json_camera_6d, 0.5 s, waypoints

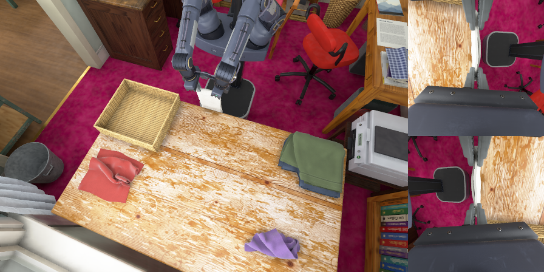R -27 -246 1038, 28 27 92, -24 95 -21, 4. L 68 -217 1021, -8 17 98, 39 -90 18, 6. Base. Camera 1837, -4 -41 -91
{"right": {"position": [-0.027, -0.246, 1.038], "rotation": [0.930, 0.161, -0.330, -0.238, 0.948, -0.209], "gripper": 0.004}, "left": {"position": [0.068, -0.217, 1.021], "rotation": [-0.918, -0.396, -0.005, 0.388, -0.903, 0.184], "gripper": 0.006}, "base": [0.000, 0.000, 0.000]}

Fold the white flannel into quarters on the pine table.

{"right": {"position": [-0.038, -0.206, 1.049], "rotation": [0.932, 0.150, -0.330, -0.244, 0.933, -0.266], "gripper": 0.001}, "left": {"position": [0.058, -0.176, 1.031], "rotation": [-0.915, -0.404, 0.002, 0.393, -0.888, 0.238], "gripper": 0.007}, "base": [0.000, 0.000, 0.000]}
